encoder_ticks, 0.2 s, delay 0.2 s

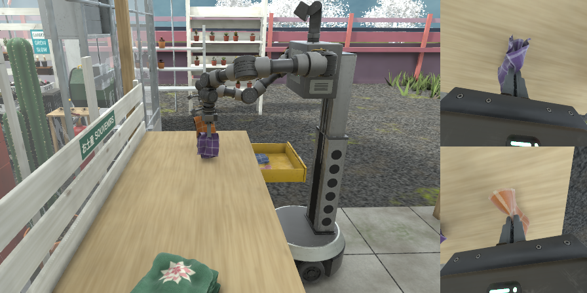R joints 45 -10 12 65 -41 -114 -143, 642 -172 943, 0 0 -100, 1 -100 0, 3. L joints 90 11 -113 66 -69 9 -33, 613 153 947, 0 0 -100, 0 -100 0, 3. Torso joints 838. Base. Camera 637 1742 1486, -5 -93 -36, -100 5 0
2559,1931,2181,2782,1579,753,421,3,3070,2172,767,2799,1260,2148,1667,3,838,0,0,2048

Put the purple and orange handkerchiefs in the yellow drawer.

2555,1928,2184,2792,1577,747,420,6,3071,2176,770,2810,1259,2143,1673,4,838,-98,0,2047
